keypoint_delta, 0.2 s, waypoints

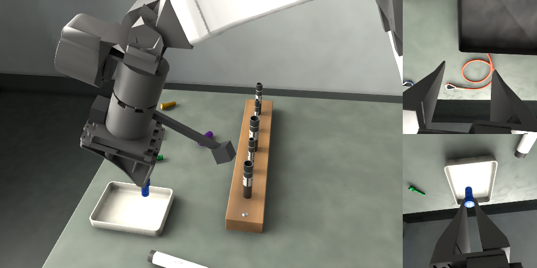R -108 393 384, -38 92 4, -10 1 -99, 14. L -121 347 -147, 2 100 2, -40 3 -91, 75. Camera 469, -3 63 77, 100 5 0

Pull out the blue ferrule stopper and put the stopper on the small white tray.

R496506500498499489500499509 L500500500
